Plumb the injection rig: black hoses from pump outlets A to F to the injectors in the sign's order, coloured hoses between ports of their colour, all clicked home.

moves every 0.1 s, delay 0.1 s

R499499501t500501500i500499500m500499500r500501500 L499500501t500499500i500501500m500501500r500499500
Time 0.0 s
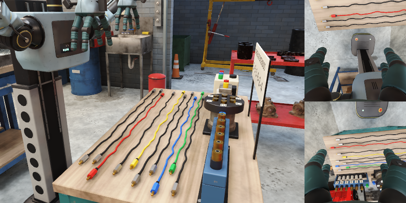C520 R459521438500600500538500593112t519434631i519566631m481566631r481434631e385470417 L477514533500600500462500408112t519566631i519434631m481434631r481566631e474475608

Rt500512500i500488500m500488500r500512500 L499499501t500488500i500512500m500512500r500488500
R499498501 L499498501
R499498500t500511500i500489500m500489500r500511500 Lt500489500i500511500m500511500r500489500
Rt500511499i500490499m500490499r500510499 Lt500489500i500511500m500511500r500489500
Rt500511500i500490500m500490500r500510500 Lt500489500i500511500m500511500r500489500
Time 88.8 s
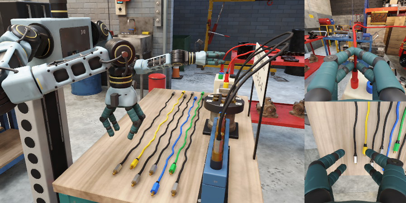C520 R483577406500600500595500470040t519471631i519528631m481528631r481472631e413540383 L590552552600499496496501400000t518502631i519494633m481490630r481509630e471571592

hold
R500500501
hold
hold
L501506502
L501507502
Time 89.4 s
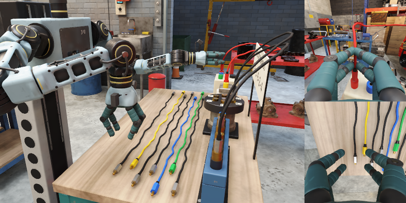C520 R483578407500600500595500470040t519471631i519528631m481528631r481472631e413541383 L590552552600499496496501400000t518502631i519494633m481490630r481509630e471571592

L501509502
L501510502
L500510503
L499510503
L499510502
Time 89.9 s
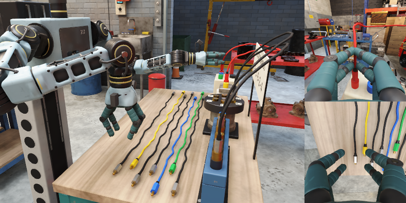C520 R483578406500600500595500470040t519471631i519528631m481528631r481472631e413541383 L590552552600499496496501400000t518502631i519494633m481490630r481509630e471572592

L501510499
L503510499
L505510500
L505510503
L502510506
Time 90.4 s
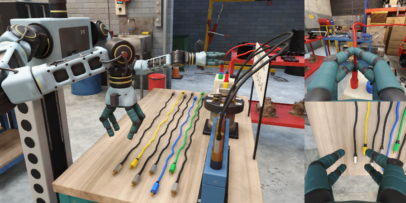C520 R483578406500600500595500470040t519471631i519528631m481528631r481472631e413541383 L590552552600499496496501400000t518502631i519494633m481490630r481509630e471572591

hold
L499510503
L499508500
L499505499
L499502499
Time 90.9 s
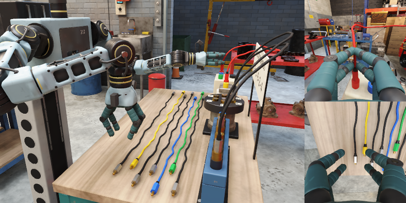C520 R483578406500600500595500470040t519471631i519528631m481528631r481472631e413541383 L590552552600499496496501400000t518502631i519494633m481490630r481509630e471572592

L499498500
L498497500500500501500
hold
hold
hold
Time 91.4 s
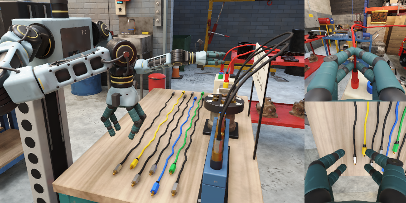C520 R483578407500600500595500470040t519471631i519528631m481528631r481472631e413541383 L590552552600500496496501400000t518502631i519494633m481490630r481509630e471571592

hold
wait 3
R498500500
hold
hold
hold
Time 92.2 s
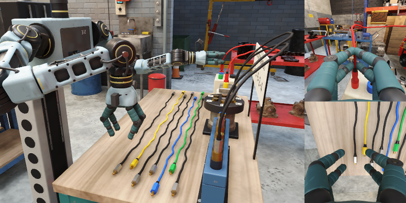C520 R483578407500600500595500470040t519471631i519528631m481528631r481472631e412540383 L590552552600500496496501400000t518502631i519494633m481490630r481509630e471571592

R499500500 L500503501
L500506501
L501509501
L501512501
L500512502
L498512502
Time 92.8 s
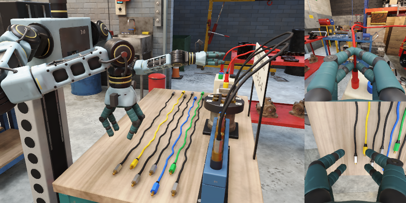C520 R482578406500600500595500470040t519471631i519528631m481528631r481472631e412540383 L590552552600499496496501400000t518502631i519494633m481490630r481509630e471572591

L500511500
L502511498
L505511498e503499498
L506511501
L505511505
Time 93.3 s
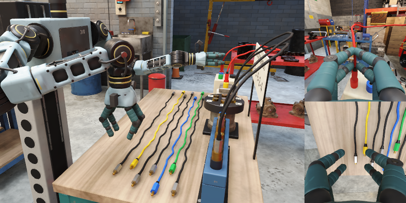C520 R483578406501600500595500470040t519471631i519528631m481528631r481472631e413541383 L590553551600498496496501400000t518502631i519494633m481490630r481509630e471572591

L502511507
L499509504
L499508501
L499505499
L499501499
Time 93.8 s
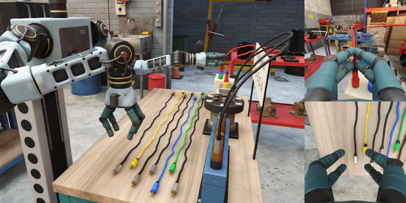C520 R483578406500600500595500470040t519471631i519528631m481528631r481472631e412540383 L590553552600499496496501400000t518502631i519494633m481490630r481509630e471572591

L498497500
L498495500
L498495500
hold
hold
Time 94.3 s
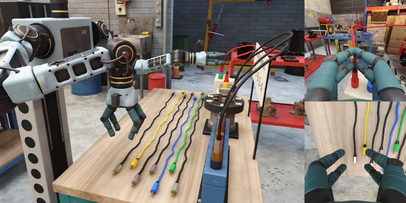C520 R483578407500600500595500470040t519471631i519528631m481528631r481472631e412540383 L590553552600500496496501400000t518502631i519494633m481490630r481509630e471571592

hold
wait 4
L500495500500500507500
L502494500500500515500
L503494500501500521500
L503494500501500523500
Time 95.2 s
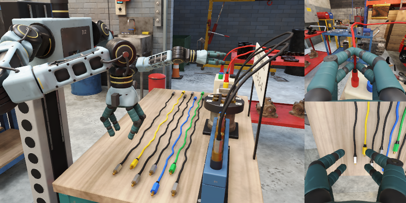C520 R483578407500600500595500470040t519471631i519528631m481528631r481472631e412540383 L591552552599511496496501400000t518502631i519494633m481490630r481509630e473569594

R497499499 L503495500501500522500e525473502
L503495500501500521500t500469475m500544462r500457462
L501496500500500516500t500477483i500538467m500536474r500465474
L499496499500501511500t500494495i500516489m500517492r500484493
R499500500 L493496500500501506500t500512500i500491498m500495500r500506501
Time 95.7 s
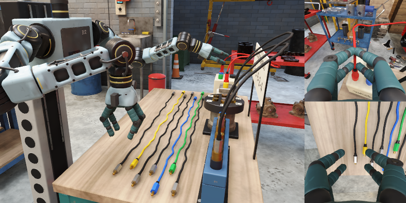C520 R483578406500600500595500470040t519471631i519528631m481528631r481472631e412540382 L593552552592539497496501400000t518504630i519494632m481490630r481509630e482558595

L486495500500500504500t500509501i500492499m500497501r500504501
L473493501500500503500t500516501i500481500m500487500r500515501
L464495501500500504500t500507501i500490501m500493501r500508501
L464495501500502504500t500514500i500485500m500486500r500515500
L470494502500504504500e488492519
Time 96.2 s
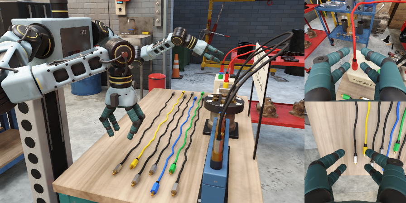C520 R483578406500600500595500470040t519471631i519528631m481528631r481472631e412540382 L583550552589545496495501400022t518519631i519480631m481481631r481519631e481557598

L474494502501508506500
L476495502501512508500i500497500r500503500
L475495502502516510500r500501500
L475496502502518511500
L475496502503519512500
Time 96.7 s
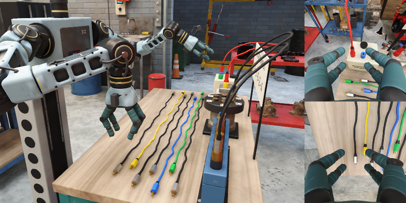C520 R483578406500600500595500470040t519471631i519528631m481528631r481472631e412540383 L573548553584552486482501402040t518528631i519472631m481472631r481528631e476552607

L475497502503519512500
L476498502504519512500
L476500501504520511500
L476501501505520511500
L475502501506520511500
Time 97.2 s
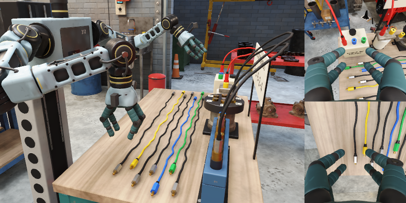C520 R483578406500600500595500470040t519471631i519528631m481528631r481472631e412540383 L562547553566567466453501412040t518528631i519472631m481472631r481528631e472545614

L475503501507519510500
L476504501507519510500
L476506500507519509500
L477507500508520509500
L477509500509520509500
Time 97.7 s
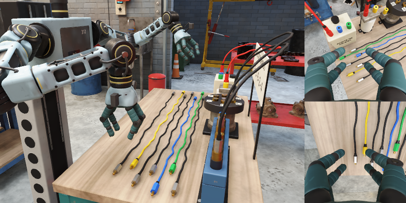C520 R483578406500600500595500470040t519471631i519528631m481528631r481472631e412540383 L551549553544579457429501429040t518528631i519472631m481472631r481528631e471541615

L478510500509519508500
L478511499509519507500
L479512499510519507500
L479513498510519506500
L481514498511519506500
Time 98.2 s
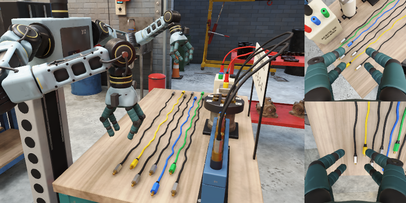C520 R483578406500600500595500470040t519471631i519528631m481528631r481472631e412540383 L541554552523589460412501453040t518528631i519472631m481472631r481528631e473540615

L481516498511519505500
L482517498511519504500
L483518498511519503500
L485519498511519503500
L486520498512519502500e507501494
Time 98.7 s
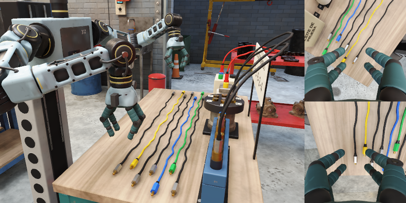C520 R483578406500600500595500470040t519471631i519528631m481528631r481472631e412540383 L534560552508595469403501477040t518528631i519472631m481472631r481528631e476541612

L488520498512519502500e507496496
L489521498512519501500e506498496
L490521499512519500500
L492521499511519499500e506502494
L494520499511519498500e506500495
